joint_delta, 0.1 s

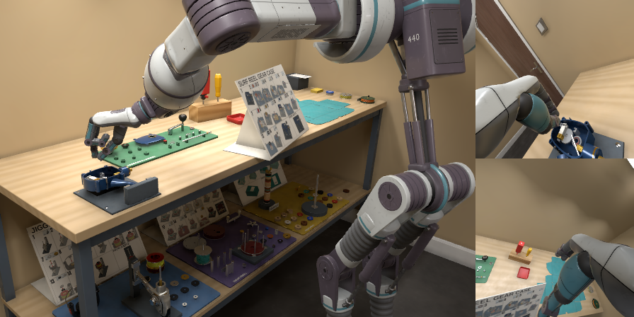R joints 120 21 -63 112 70 -114 81, 597 68 567, 0 0 -100, 100 0 0, 119, tips 21 -14 152, 30 130 154, 6 130 155. L joints 100 119 -116 121 6 -63 113, 303 814 119, 13 34 -93, -31 -88 -36, 0, tips 21 -50 152, 25 -67 155, 8 -55 85. Torso joints 499. Base. Camera -923 989 584, 83 -42 -37, -44 -90 3

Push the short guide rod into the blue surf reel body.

Rt500500500 L505485495497503461513500t501499499i501502499m500500500 B500500500
